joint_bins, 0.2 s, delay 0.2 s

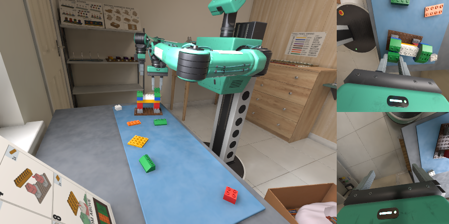R joints 100 67 -90 123 -83 96 -113, 464 -320 192, 0 -1 -100, 18 98 -1, 110. L joints 90 13 -86 109 91 -94 -9, 448 -51 149, 0 0 -100, 97 -26 0, 30. Torso joints 515. Base. Camera 776 788 401, -40 -82 -40, -91 42 6

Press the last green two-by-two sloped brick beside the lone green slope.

128 128 128 128 128 128 128 255 126 128 127 128 126 129 128 43 128 128 128 128
